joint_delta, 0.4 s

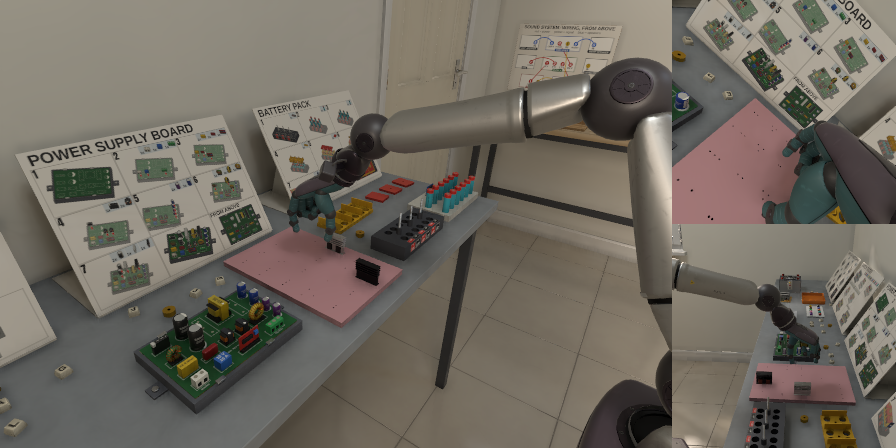R joints 33 39 47 78 -32 37 5, 687 -3 871, 1 0 -100, 98 19 1, 40, tips 14 9 124, 15 84 126, 6 44 74, -10 41 66, -21 39 60. Torso joints 482. Base. Camera 182 515 1251, 58 -68 -45, -76 -65 2

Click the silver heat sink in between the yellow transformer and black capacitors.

R545510470493512490495501t500500500i500501500m500500500r500500500l500500500 B500500500
